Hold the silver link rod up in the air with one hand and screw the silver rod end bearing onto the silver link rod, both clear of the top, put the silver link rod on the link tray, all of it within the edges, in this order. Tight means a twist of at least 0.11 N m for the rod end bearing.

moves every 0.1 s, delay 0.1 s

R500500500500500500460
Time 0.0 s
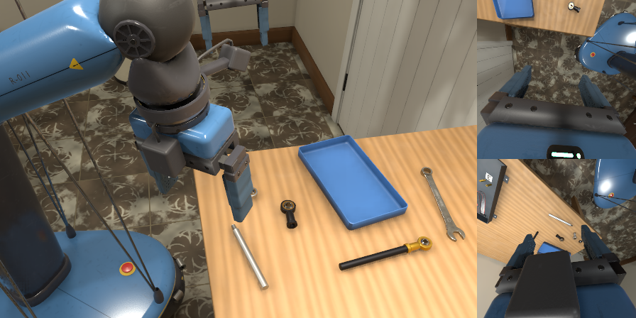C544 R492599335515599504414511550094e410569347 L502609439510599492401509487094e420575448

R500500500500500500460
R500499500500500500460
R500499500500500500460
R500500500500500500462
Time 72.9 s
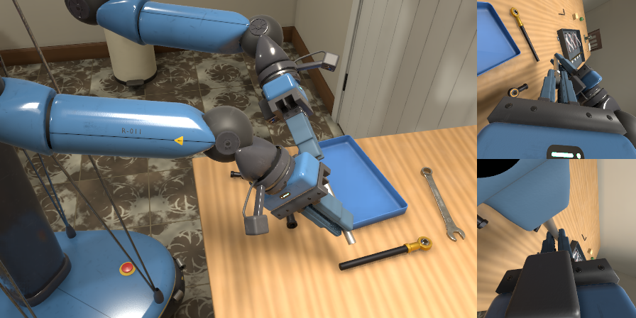C544 R542634351576563483561422484011e420577356 L532621373534545417462426445012e436587445

L499499499516522460500
L499499500518525454500
L500499500518525454500
L500498499517525454500
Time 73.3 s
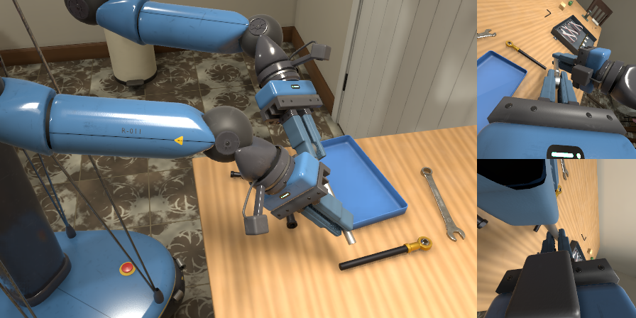C544 R542634351576563483561422484011e420577356 L532621373534545418412484455012e436587445

R500499501501500500500 L500498499517526454500
L499499500518526454500
L499499500518526454500
L499499499518525454500
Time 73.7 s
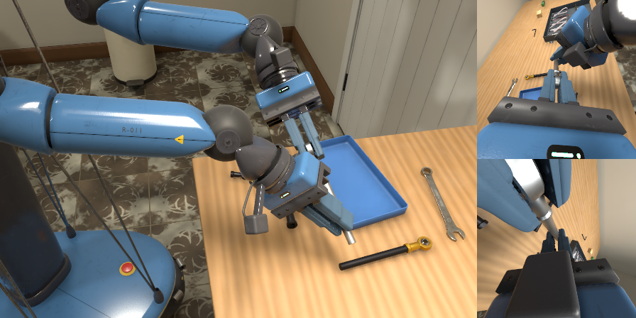C544 R542634351576563483561422483011e420577356 L532621373534545417417556496012e436587445

L499499499518526453500
L500500499519526453500
L501500500519525453500
L500500500519525453500
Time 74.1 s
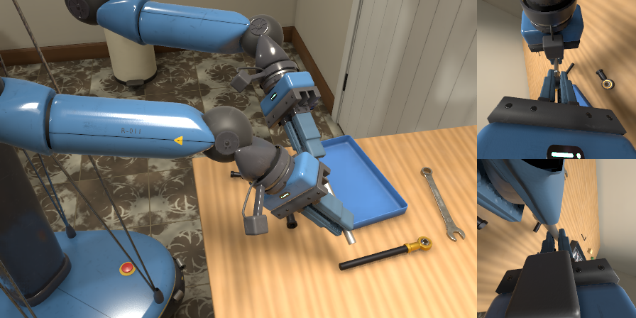C544 R542633351576562483560422483012e420577356 L532621373533545417480589540012e436587445

L500499500518525453500
L500499499518525453500
L500499499519525452500
L500499499519525452500
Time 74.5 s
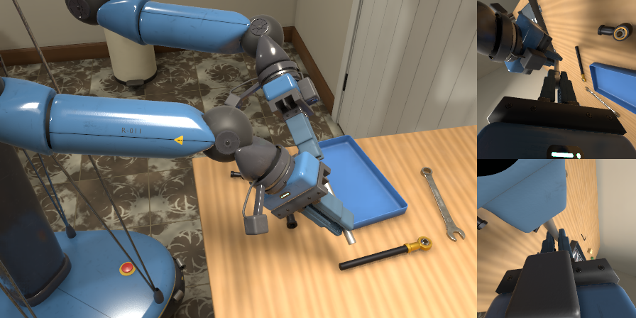C544 R542633351576562483560422483012e420577356 L532621373533545417557561556012e436587445

L500499499518525453500
L500499499518525453500
L500499500517524456500
L500499500511515472500
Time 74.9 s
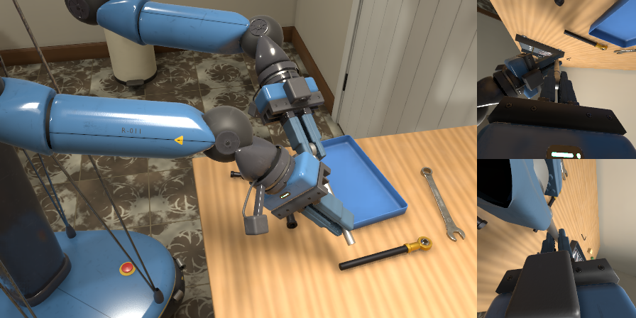C544 R542633351576562483560422483012e420577356 L532621373533545417594492533012e436587445

hold
hold
hold
L499499499499500499530
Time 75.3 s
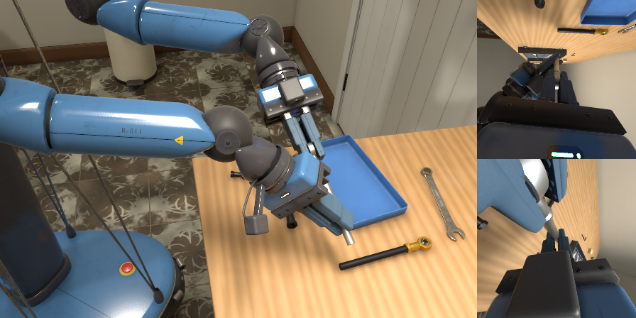C544 R542634351576563484560422483011e420577356 L532621373533545417594483529012e436587445

hold
L500499500
R500499500 L500500500500500500500
hold
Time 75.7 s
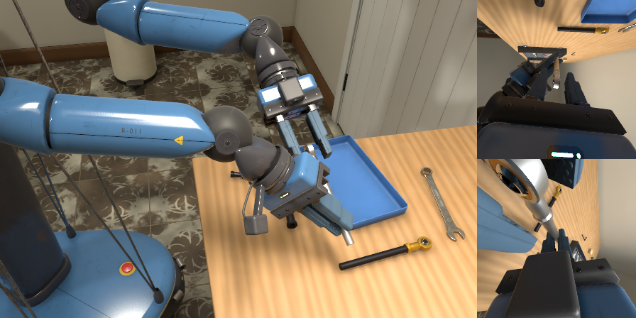C544 R542634351576563483561422483011e420577356 L532621373534544417594483529042e436587445

hold
L500500501499500502500
L500499501495497510500
L500499500491494520500
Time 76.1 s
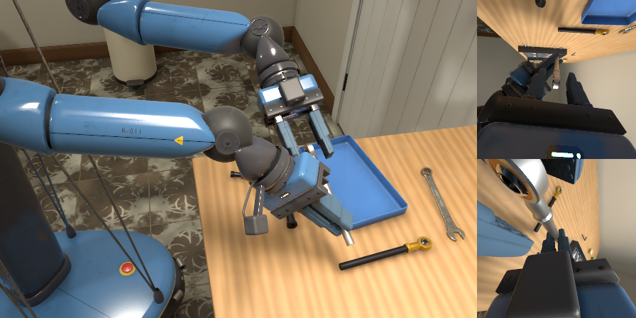C544 R542634351576563483561422483011e420577356 L532621373532544416595490531042e437587445

L499500499487491532500
L500499500484488541500
L501499500485488545500
L500499500487488546500
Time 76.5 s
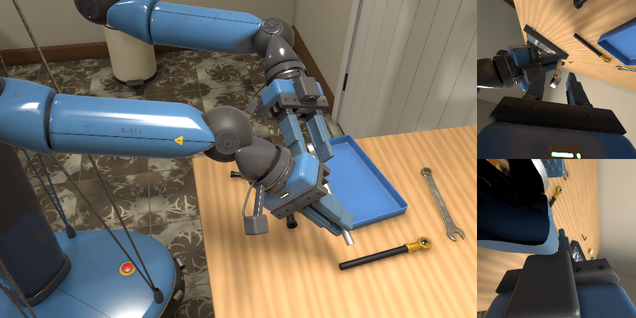C544 R542634351576563483561422483011e420577356 L532621373521541411576550541042e442586444

L500499500490488547500
L499499500492489548500
L499499500494489548500
L500499500496489549500
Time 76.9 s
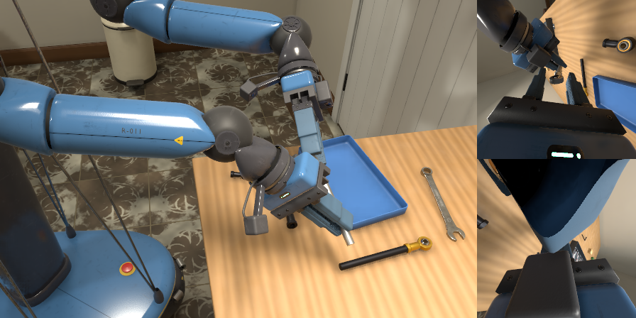C544 R542634351576563483561422483011e420577356 L532621373508540409514590541042e450585443

L500499500499489549500
L500499500501488548500
L500500500504488548500
L500500500506488548500
